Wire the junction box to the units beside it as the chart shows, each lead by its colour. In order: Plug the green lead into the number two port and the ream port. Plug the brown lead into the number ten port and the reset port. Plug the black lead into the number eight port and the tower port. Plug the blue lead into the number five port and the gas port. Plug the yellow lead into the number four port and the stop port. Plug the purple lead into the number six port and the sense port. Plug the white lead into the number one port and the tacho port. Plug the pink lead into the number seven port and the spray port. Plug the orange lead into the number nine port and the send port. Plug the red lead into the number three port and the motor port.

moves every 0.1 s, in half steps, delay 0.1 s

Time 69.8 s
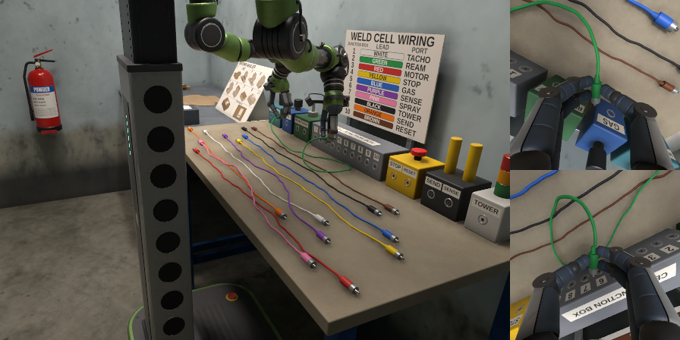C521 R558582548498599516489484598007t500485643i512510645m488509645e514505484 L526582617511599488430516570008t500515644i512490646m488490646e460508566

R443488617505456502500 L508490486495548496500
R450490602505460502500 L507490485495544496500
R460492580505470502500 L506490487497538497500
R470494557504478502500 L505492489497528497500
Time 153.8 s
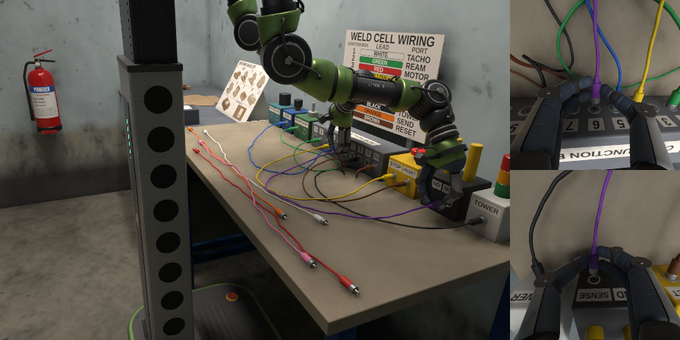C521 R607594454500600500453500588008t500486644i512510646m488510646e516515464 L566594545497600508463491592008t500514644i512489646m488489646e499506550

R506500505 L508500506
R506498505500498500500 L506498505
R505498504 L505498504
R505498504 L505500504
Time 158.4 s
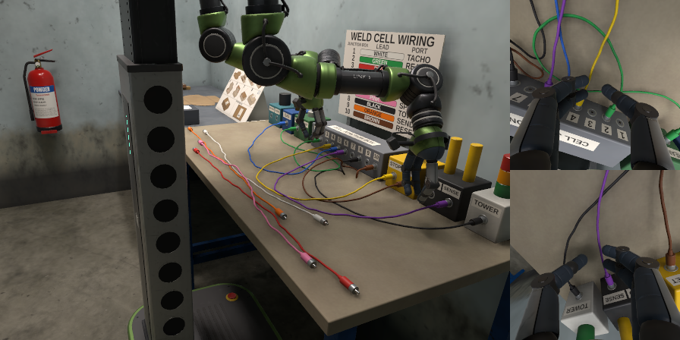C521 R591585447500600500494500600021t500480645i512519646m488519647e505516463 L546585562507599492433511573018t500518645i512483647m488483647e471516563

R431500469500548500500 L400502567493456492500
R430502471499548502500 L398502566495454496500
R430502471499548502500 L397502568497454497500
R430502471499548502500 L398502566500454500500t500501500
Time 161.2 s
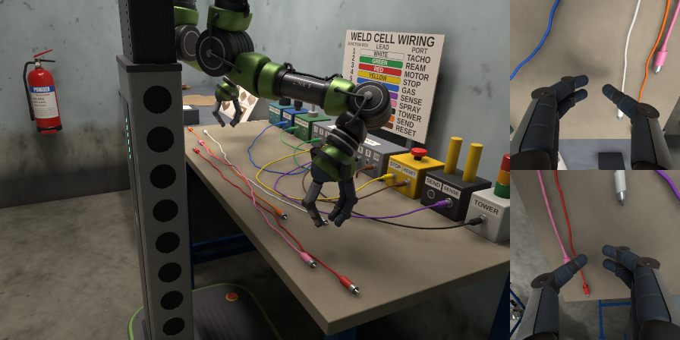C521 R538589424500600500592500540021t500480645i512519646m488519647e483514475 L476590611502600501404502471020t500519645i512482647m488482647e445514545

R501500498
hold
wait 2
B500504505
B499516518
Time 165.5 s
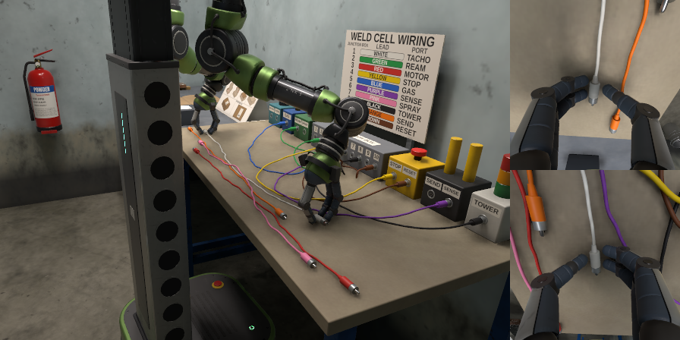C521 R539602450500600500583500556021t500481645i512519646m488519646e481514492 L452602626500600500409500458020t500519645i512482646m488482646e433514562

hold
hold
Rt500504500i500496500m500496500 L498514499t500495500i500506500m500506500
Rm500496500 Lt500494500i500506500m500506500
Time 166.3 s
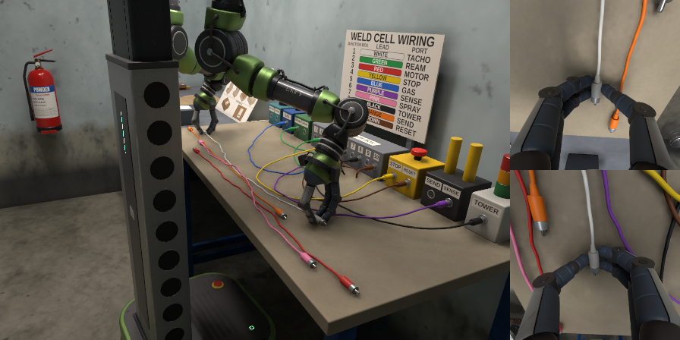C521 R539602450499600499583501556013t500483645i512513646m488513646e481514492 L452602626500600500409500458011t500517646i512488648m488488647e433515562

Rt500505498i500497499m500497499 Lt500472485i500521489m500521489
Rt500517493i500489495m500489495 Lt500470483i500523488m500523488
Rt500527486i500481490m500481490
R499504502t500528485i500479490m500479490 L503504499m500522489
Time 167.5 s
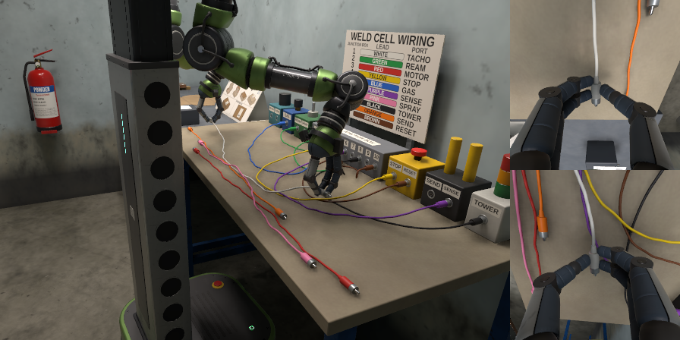C521 R542589464501600500575499566008t500486643i512511646m488511646e473513490 L458589629502600501404502472007t500514644i512490646m488490646e431514561

R509496645507456497500 L560494528499550502500
R500496644510454495500 L561496526499550502500
R490496642513452494500 L560496525499550502500
R482496642516452493500 L559494527500550500500
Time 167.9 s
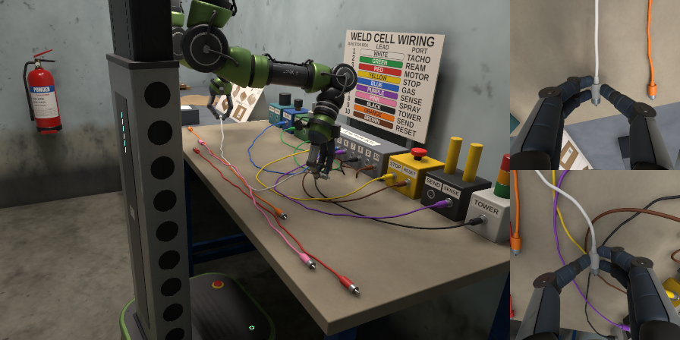C521 R543588487503600502557497582008t500486643i512511646m488511646e471512478 L468588634500600500400500500007t500514644i512490646m488490646e432515568

R483496645516452493500 L559494527501550498500
R487496645515452495500 L559494527501550498500
R493496648514452497500 L560496528501550498500
R495496648513454498500 L560496528502550501500
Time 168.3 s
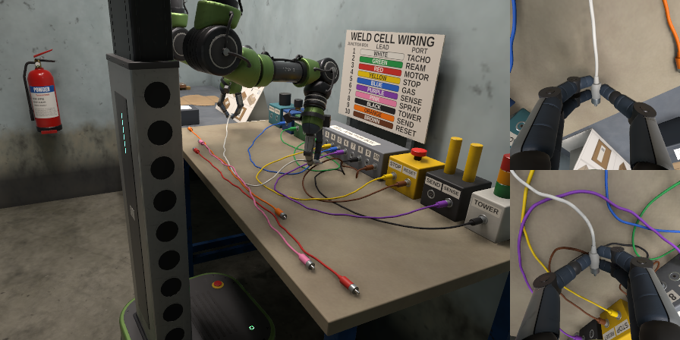C521 R541588510505599510532489594008t500486643i512511646m488511646e477513469 L478587638501600500404501528007t500514644i512490646m488490646e435516573

R497496649512454500500 L560496528500550500500
R497496649509454501500 L560494528500550500500
R499496650506454501500 L559494527501550498500
R499494650502454501500 L559494527501550498500
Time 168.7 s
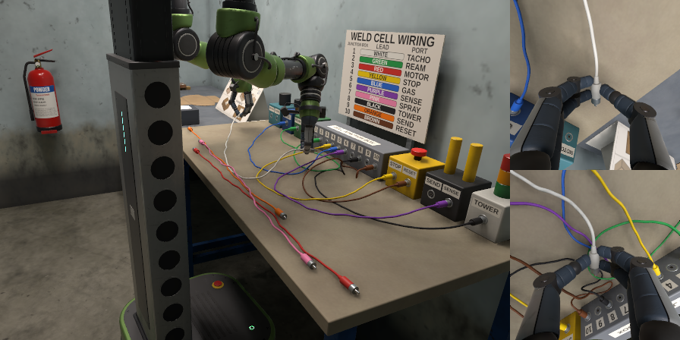C521 R541587534502599516507484599008t500486643i512511646m488511646e489515473 L488587643500600499415500553007t500514644i512490646m488490646e439516577

R499494650500452500500 L557494526501550498500
R497492649494454499500 L560494525501550498500
R498494647489454498500 L560494525501548498500
R499494643483456497500 L559494527501548498500
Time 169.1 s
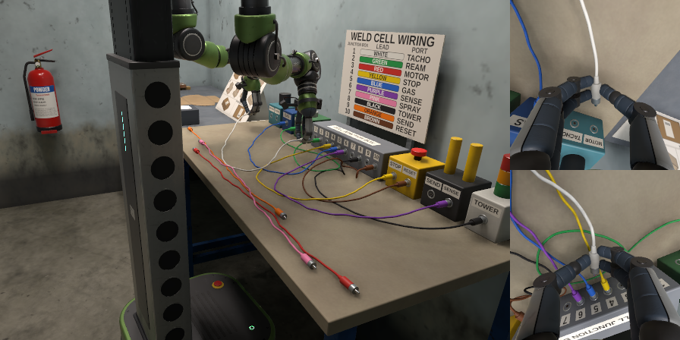C521 R541587558498599514481486597008t500486643i512511646m488511646e500516489 L498586647500600500434500575007t500514644i512490646m488490646e443516580

R499494634478458493500 L559496527500550500500
R504504618478464491500 L559506527500546500500
R515524597480474490500t500524488i500477488m500478488 L561526526501536498500
R523536569485482493500 L555538522501524498500
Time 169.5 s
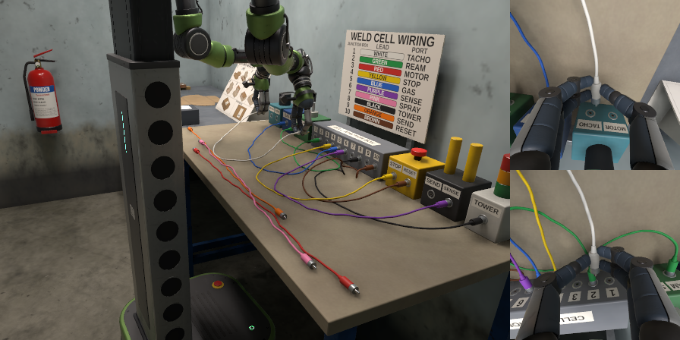C521 R542587579500600501460499592008t500486643i512511646m488511646e508512512 L508587652500600499456501590007t500514644i512490646m488490646e447516584

R527538540490490496500 L542540516t500479490i500518491m500518491
R519530519495496497500 L527530510t500477488i500520490m500520490
R511518505 L514516504t500474486i500523488m500522488
L506506499t500479490i500519491m500518491
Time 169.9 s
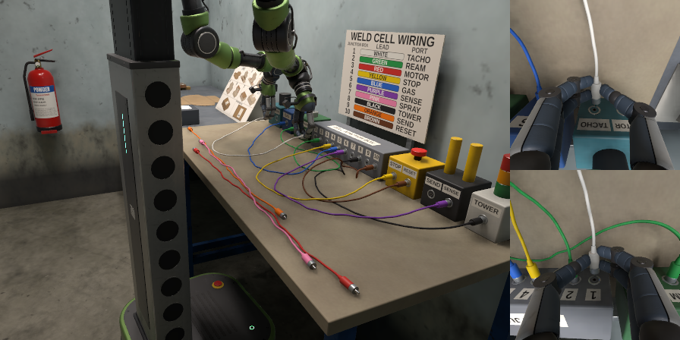C521 R546593587502600495455505589008t500486643i512511646m488511645e512504528 L514593655500600499463501593007t500514644i512490646m488490646e454515588

Rt500519491i500481490m500482491 Lt500481492i500517492m500516492
Rt500516494i500484492m500484493
hold
hold
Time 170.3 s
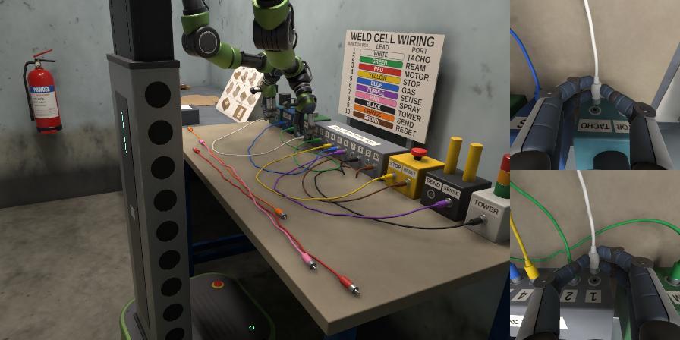C521 R546594587503600495455505589008t500486644i512511646m488511646e513504530 L515593655500600500463501593007t500515644i512490646m488490646e454515589

hold
hold
R500498496 L499496494
hold
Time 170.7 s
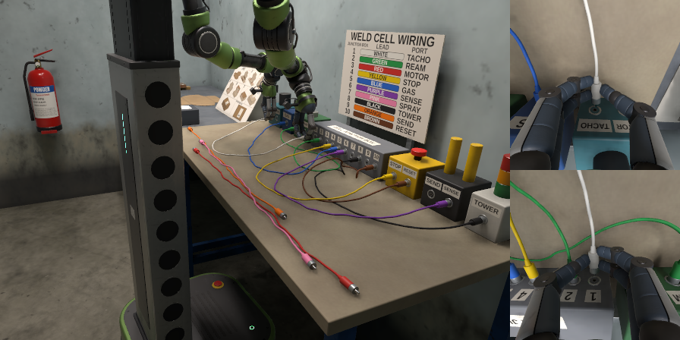C521 R546594587503600495455505589008t500485644i512511645m488510646e513504530 L515593655500600500463501593007t500515644i512490646m488490646e454515589

hold
L499498497
R499498497
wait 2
R504500500 L506502501500504500500
R512502503 L511504505500508500500
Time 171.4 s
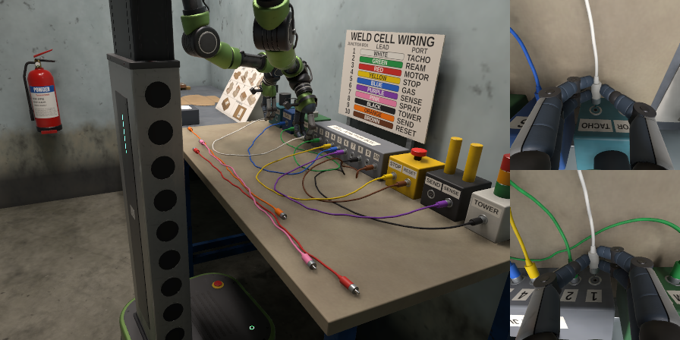C521 R546594587503600495455505589008t500485644i512511645m488510646e513504529 L515593655500600500463501593007t500515644i512490646m488490646e454515589

R516502505 L515504507
R514502504 L513502506502506501500
R511500502 L510500504
R509498501 L506500501
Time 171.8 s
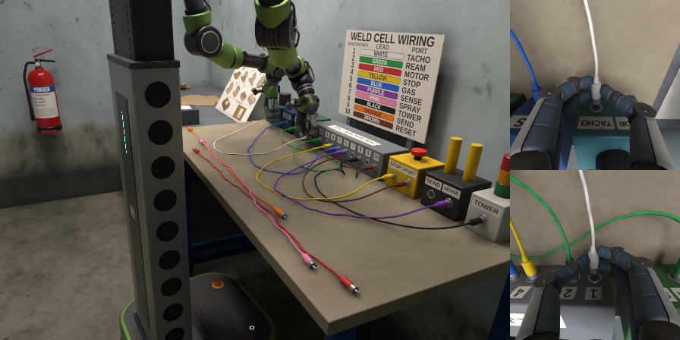C521 R549594588503600495455506589008t500485644i512511645m488510646e514502532 L517594656500600500466500594007t500515644i512490646m488490646e456515590

R507498500 L506498501
R506498499 L506498501
R506498501 L506498501
R508498503 L508498503t500479490i500518491m500517492
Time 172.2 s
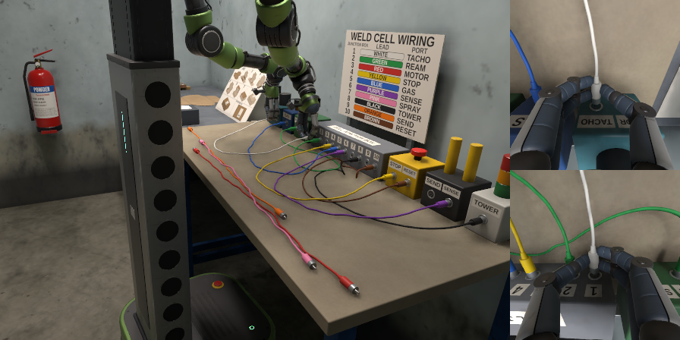C521 R550594588503600495455506589009t500485644i512511645m488510646e515501533 L518594657500600500467500594007t500515644i512490646m488490646e457514591

R508498503t500521490i500482491m500483491 L510498504t500476488i500521489m500519490
R511498502t500523488i500480490m500481490 L510496504t500474486i500523488m500522489
R512498503t500526486i500478489m500479489 L511496505t500473485i500524487m500523488
R513496506 L514496504
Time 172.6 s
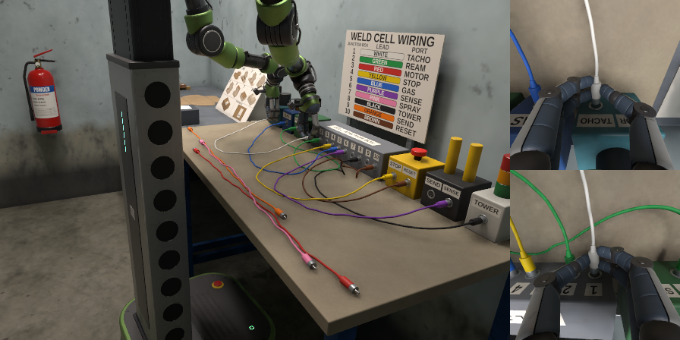C521 R550594588502600495455506589008t500486644i512511645m488511645e515501534 L518594657500600500467500594007t500514644i512490646m488490646e458514591

R513496506t500525487m500478489 L516496505
R516496505 L519494507
R519496507 L520494510
R521496508 L524494510
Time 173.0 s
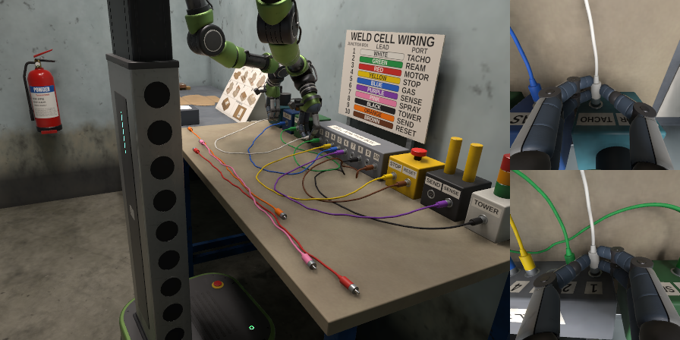C521 R551594588502600495455506589008t500486644i512511645m488511646e516500535 L519594657499600500467500594007t500514644i512490646m488490646e459514592

R522496509 L526494511
R521498508 L524496510
R511498505 L516496505t500473485i500523488m500522489
R505498503t500526485i500479489m500479489 L508498503
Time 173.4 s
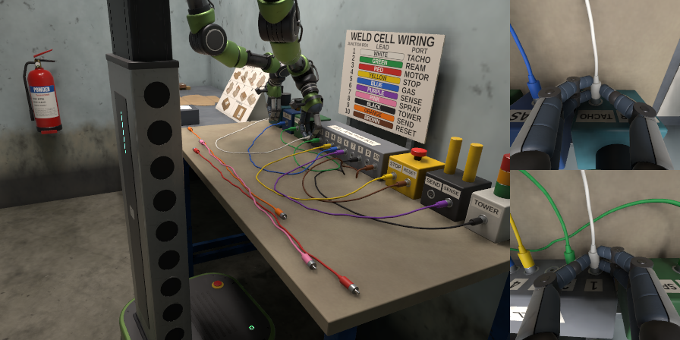C521 R552594589502600494454506589008t500486644i512511646m488511646e517499536 L520594658499600499467500594007t500514644i512489646m488490646e461513593

R498500499 L501498498
R495500497 L496498495
R498500499 L499498497
R500498500 L504498498
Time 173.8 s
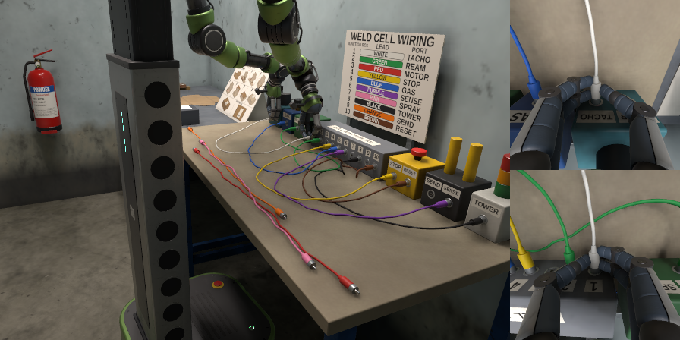C521 R552594589502600495455506589008t500487643i512511646m488511646e516500535 L520594658499600500467500594007t500514644i512490646m488490646e459514592

R503498499
hold
hold
Rt500519490i500483492m500484492 Lt500479490i500518492m500517492
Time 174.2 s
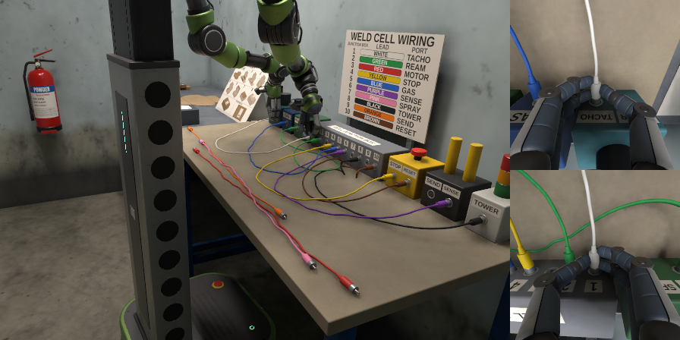C521 R552594589503600495455506589008t500487643i512512646m488511646e516500535 L520594658500600500467500594007t500514644i512490646m488490646e459514592

Rt500507497i500494498m500494498 Lt500493497i500506498m500506498
Rt500499500i500501500m500501500 Lt500501500i500499500m500499500
Rt500498500i500502500m500502500 Lt500502500i500498500m500498500
Rt500499500 Lt500503500i500497500m500497500
Li500497500m500497500
hold
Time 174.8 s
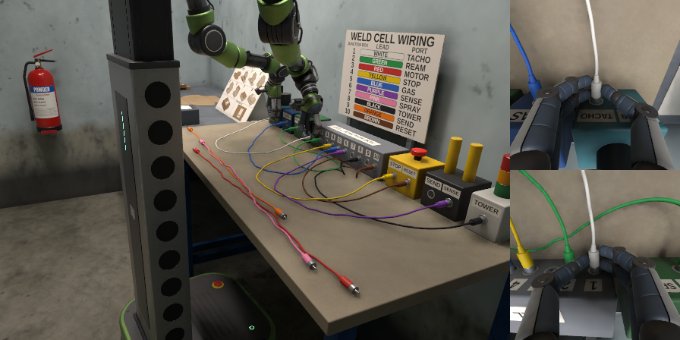C521 R552594589503600495455505589013t500484644i512514646m488513646e516500535 L520594658500600500467500594013t500517644i512487647m488488646e459514592

hold
R497496498
R493486496t500501500 L495490497
R491474492502500501500t500502499 L492482495i500497500m500496500
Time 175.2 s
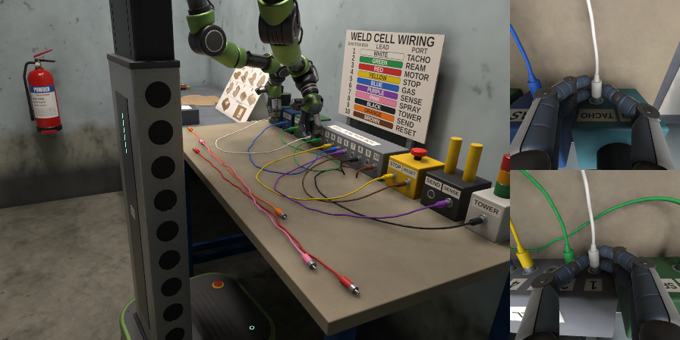C521 R552594589503600495455505589013t500483644i512514646m488513646e516500535 L520594658500600500467500594016t500518644i512485647m488485647e459514592

R486456477503502502500 L486462492t500500501
R481442458507508504500t500500501i500502500m500503500 L481450486500496500500t500501501
R480452422511518505500t500498502i500503501 L471450475500488500500
R481470390515526507500m500504501 L463462465500478500500
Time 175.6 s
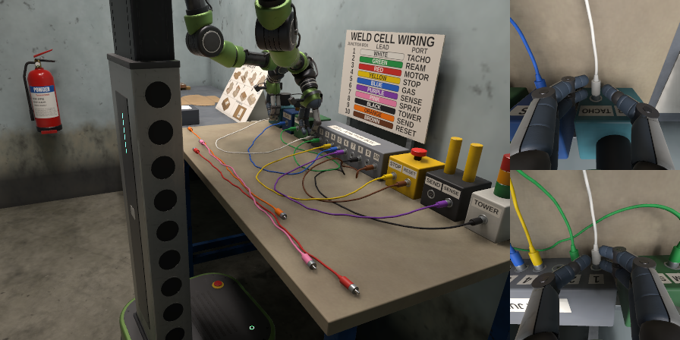C521 R550589587502600497456504590012t500485643i512514646m488514646e514505527 L519590657500600500466500594019t500519645i512482647m488482647e456515590

R482488366519532507500t500498501 L455478455500470500500
R483496357521534508500i500501500 L452490452500464500500
R483500353522534507500 L450496448500462500500
R482500355518534504500t500499500i500501500 L450500448500460500500
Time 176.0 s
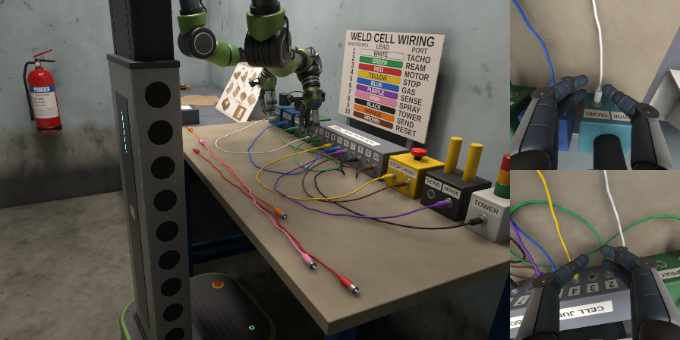C521 R547585568498600507470493595017t500483645i512517647m488517647e507514504 L512585651500600500453500588020t500519645i512482647m488482647e451516586

R481500356511536502500 L449500449500460500500
R481500356504536500500t500499500 L447502448499460502500
R482502359500536500500 L446502447497460501500
R483502357498536499500 L447502448497462501500
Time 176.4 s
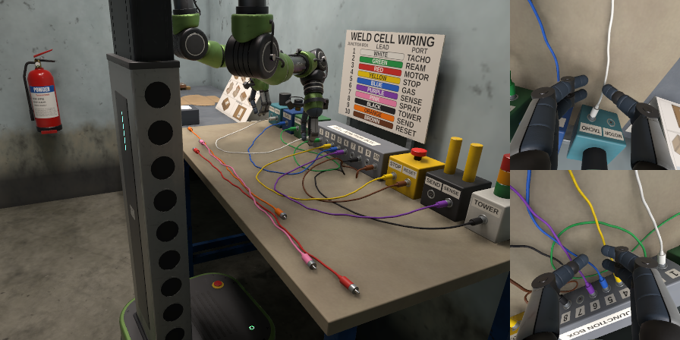C521 R545585545499599515490485598019t500482645i512517647m488517647e497516482 L504585643500600501435500576020t500519645i512482647m488482647e445516581

R484502358496536500500 L447502448498462499500
R484500358493536500500 L447500448500462500500
R486500359490536501500 L447500448500460500500
R489500362487536502500i500501500m500501500 L447502448497460501500
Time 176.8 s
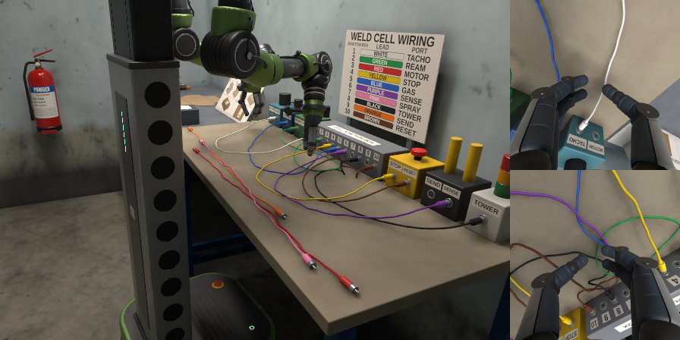C521 R542585522501599514510486599019t500481645i512517647m488517647e485514470 L496585635501600500420501560020t500519645i512482647m488482647e438516577

R497502361483538504500 L446502450498460499500
R503502363483538504500 L446502450498462499500
R516502364483540504500 L446502450498462499500
R524502362486542503500 L447502448498462496500
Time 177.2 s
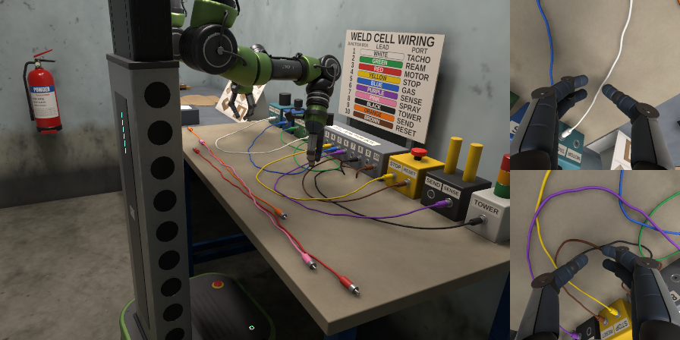C521 R542586500501600507530493595020t500481645i512518647m488518647e473512470 L487586626502600500409501541020t500519645i512482647m488482647e432516573

R522502363489540503500 L447502448497462493500
R511502361492538502500 L449500449497462493500
R490502360494536501500 L449500449498462492500
R473502361496534502500t500499500 L448502451498462492500
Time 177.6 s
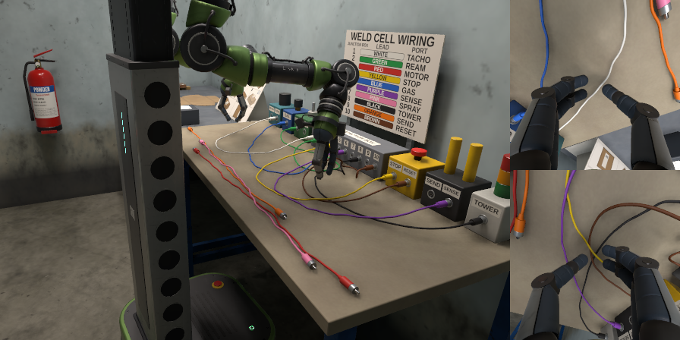C521 R545586478500600501551499586020t500481645i512518647m488518647e470512481 L479586618505600499402505520020t500519645i512482647m488482647e424514567

R460500364497530501500 L446502450498462492500
R451500366497528501500 L447502448498462492500
R449500367496526500500 L447502448499460494500
R451502366497528501500 L447502448499460497500
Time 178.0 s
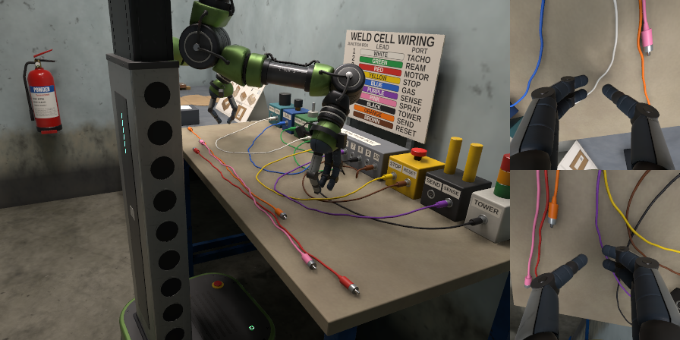C521 R540586456500600501566499575021t500480645i512518647m488518647e471512493 L471586610509600500400509499020t500519645i512482647m488482647e416511560

R455502364497528501500 L447506448500460500500
R461504363497530501500 L448512447499462502500
R466512366497530501500 L450524448497466508500
R470522373497530501500 L451534451495468511500
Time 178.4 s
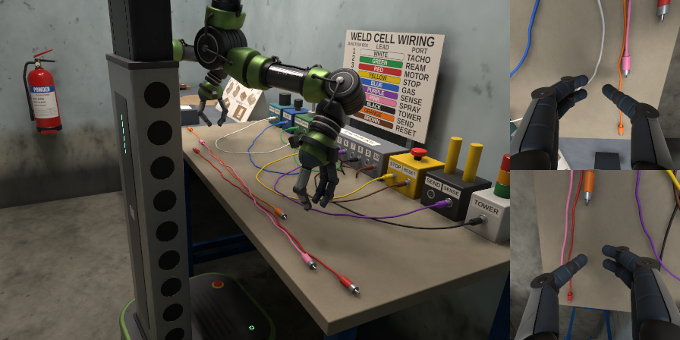C521 R533587434501600501577499564021t500480645i512518647m488518647e481514499 L462587602510599502403510477020t500519645i512482647m488482647e409507554

R475534388497530501500 L456538456494474513500
R480542407497526501500 L466536464495480511500
R487540433499520502500 L475528475496486510500
R492530455499514502500 L483520485
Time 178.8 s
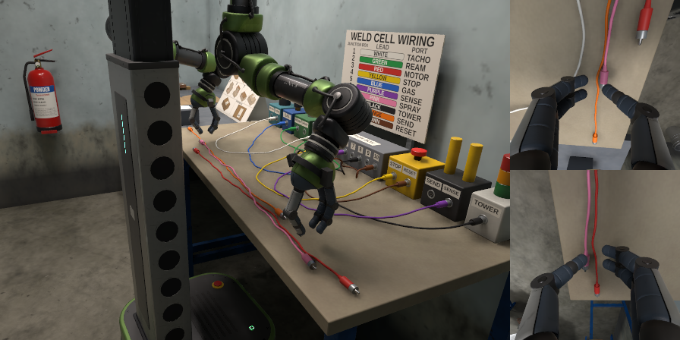C521 R528592416501600501586499550021t500480645i512518647m488518647e493516492 L455593594504600501408504461020t500519645i512482647m488482647e406505552

R496516476 L491512492498496503500
R497508489
L497502501499498502500
hold
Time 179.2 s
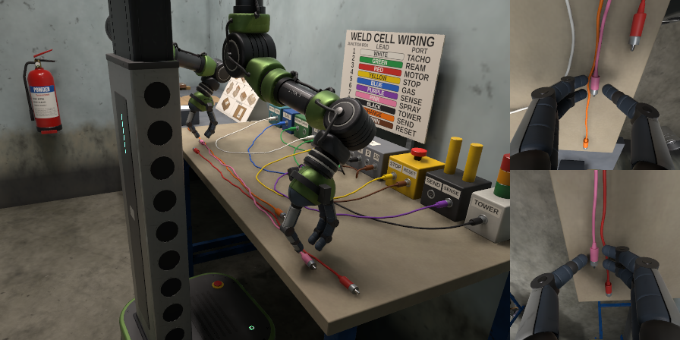C521 R527596410500600501589499545021t500480645i512518647m488518647e497516487 L453596592501600500409501458020t500519645i512482647m488482647e406505552

L499500502
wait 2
L500500500
hold
R498500503
hold
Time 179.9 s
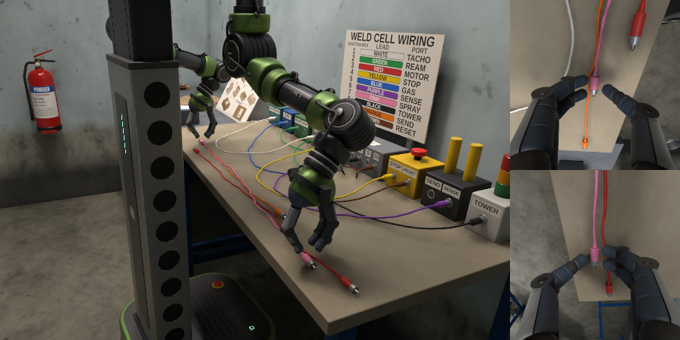C521 R527596410500600500589500545021t500480645i512518647m488518647e497516487 L453596592500600500409500458020t500519645i512482647m488482647e406506552

hold
hold
hold
R500500500500502500500 L497510501
R500502500500504500500 L494520501
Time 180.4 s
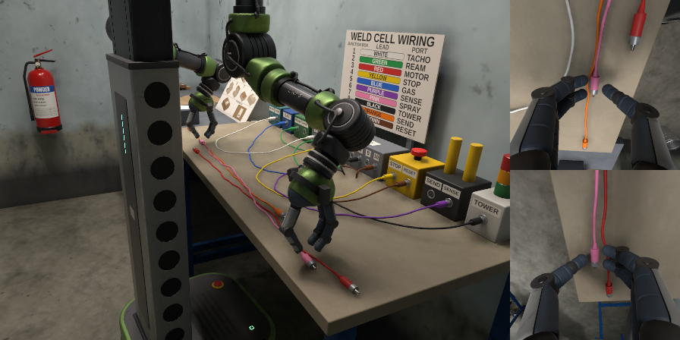C521 R527596410500600500589500545021t500480645i512518647m488518647e496516487 L453596592500600500409500458020t500519645i512482647m488482647e406506552

R499506497500508500500 L494530501
R498512496500512500500 L494530501500498500500
R498518496500512500500 L494522499
R498520496500512500500 L490514496
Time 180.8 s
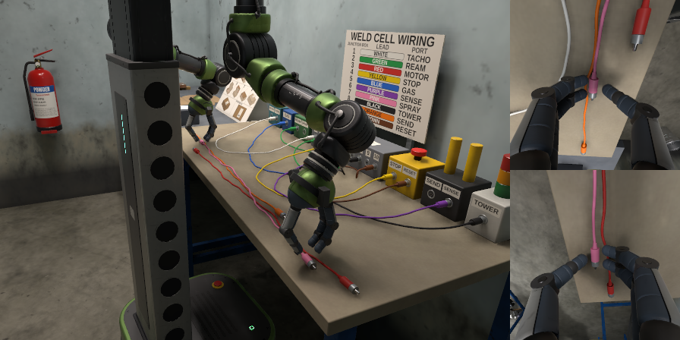C521 R527597410500600500591500542021t500480645i512518647m488518647e497516486 L452600592500600500409500457020t500519645i512482647m488482647e407506553

R499520497 L489506495
R499516497 L487502494
R495512497 L487500494
R492506497 L486500496
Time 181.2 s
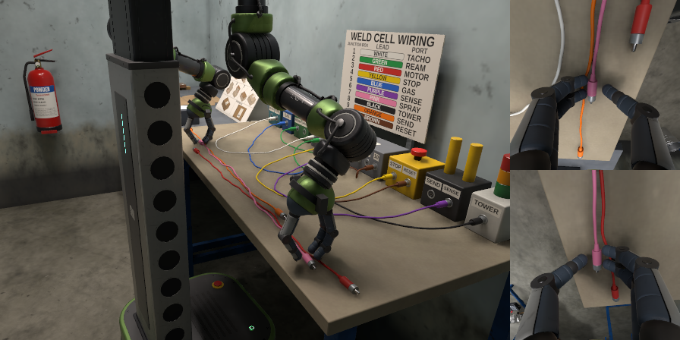C521 R527600409500600500593500537021t500480645i512518647m488518647e498516484 L451601592500600500410500457020t500519645i512481647m488481647e407506552

R488502497 L486500496
R488500497 L487502494
R489504498 L490506496
R494508499 L494510499
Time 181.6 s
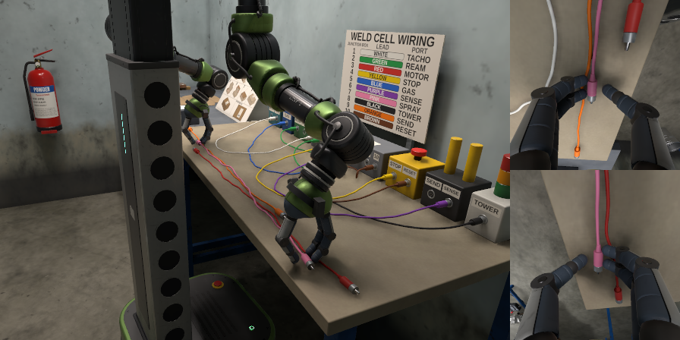C521 R525601409500600500593500537021t500480645i512518647m488518647e499516484 L449601591500600500410500457021t500519645i512481647m488481647e406505550

R497514501 L496516500
R500516500 L496518500
L496518500
Rt500504500i500495500m500495500 Lt500496501i500499501m500504501
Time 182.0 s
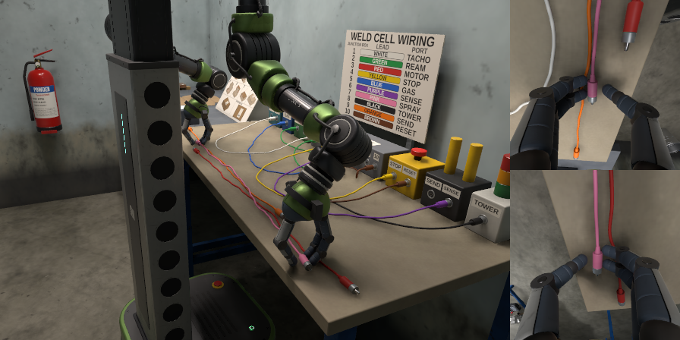C521 R525602408500600500593500537021t500480645i512518646m488518646e499516484 L449602591501600500410501457020t500519645i512481646m488482646e406505550

Ri500496500m500496500 Lt500496500i500498501m500503501
Ri500496500m500496500 Lt500495500m500500501
Rt500504500i500496500m500496500 Lt500495500i500498501m500499500
Ri500496500m500496500 Lt500495500i500497501
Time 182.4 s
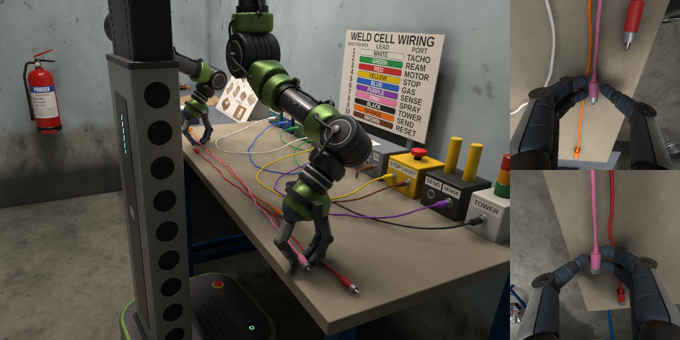C521 R525602408500600500593500537016t500482645i512516646m488515646e499516483 L449602591502600501410502457017t500516645i512481645m488483646e406505550

Ri500496500m500496500 Lt500495500
Rt500504500i500496500m500496500 Lt500495500i500497502m500499501
Rt500499500i500501500m500496500 Lt500495500m500499501
Rt500504499i500497499m500497499 Lt500495500m500499501
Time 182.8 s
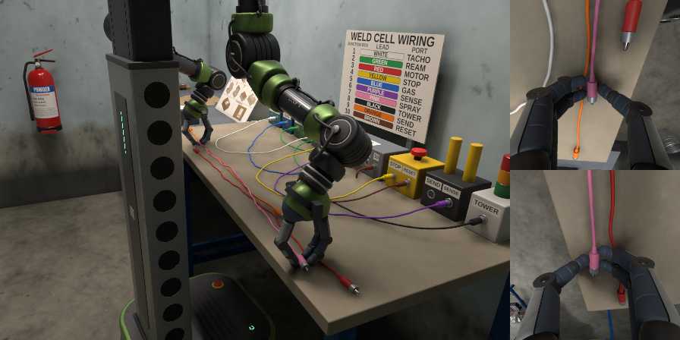C521 R525602408500600500593500537012t500484645i512513646m488512646e499516483 L448602591501600501410501457014t500511645i512479645m488480646e406505549

Rt500516493i500488495m500488495 L498516499t500495500
Rt500527486i500480491m500481491 Lt500494497i500503500m500504499
Rt500528485i500479490m500479490 Lt500483491i500512497m500514496
Lt500474483i500521493m500522492
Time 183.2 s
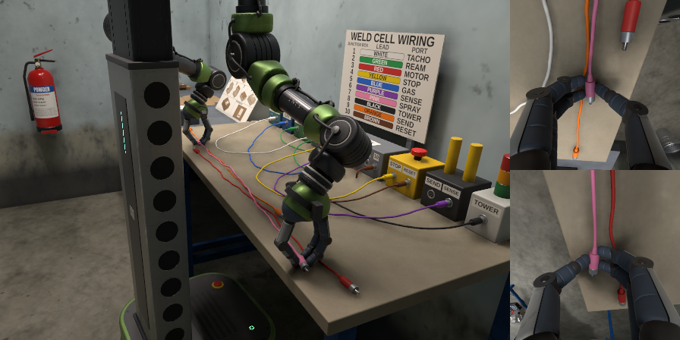C521 R525602408500600500593500537008t500486644i512511645m488510645e499516483 L448602591501600501410501457011t500508646i512478645m488480646e406505549

Lt500473482i500522493m500523492
R500502504m500480490 L496508500m500523492
R501490506 L497496501499500502500
R504464509 L503474502500502500500
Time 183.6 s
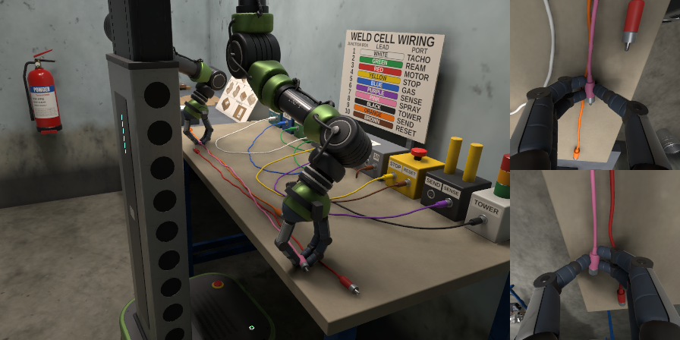C521 R525602408500600500593500537007t500486643i512511645m488510645e499517483 L449602591501600501410502457007t500505644i512480644m488482645e406505550

R508432514500498500500t500523488i500482492m500481491 L511442505499504497500m500523491
R516420536500490500500t500518492i500486494m500485494 L528426508501510494500t500478486i500520493m500521492
R524432567500476500500t500519491m500485493 L544432509503522492500t500483490i500515495m500517494
R531456597500464500500t500521489i500483492m500482491 L560452509504534490500t500492497i500509497m500510496
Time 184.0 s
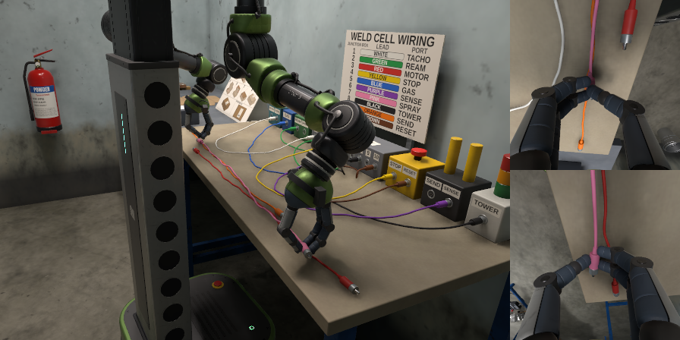C521 R526594410500600500592500538007t500486643i512511645m488510646e497517487 L450595591503600501409503459000t500492636i512490643m488491643e404504549

R537476619500456500500t500524487i500480491m500480490 L572472509503542488500t500490495i500511496m500512495
R534488608500460500500t500525486i500479490m500479489 L566488508502538489500t500513509i500497504m500498504
R521496572 L545496504t500513508i500498504
R509500534501486498500 L522500502499512497500i500500502m500500502
